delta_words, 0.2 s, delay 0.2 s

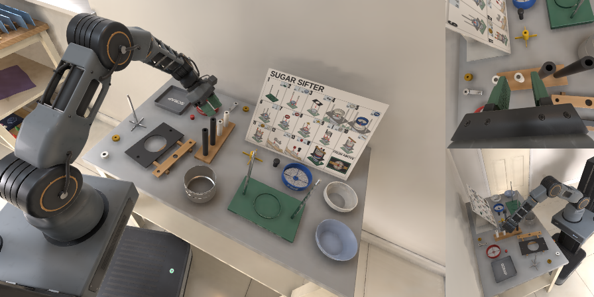R -6 588 660, 64 70 -31, -43 -1 -90, 40. Base. Camera 741, 4 78 62, 100 -5 0

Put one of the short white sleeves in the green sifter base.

R down 62 away 9 cw 1 tipright 1 B500500500
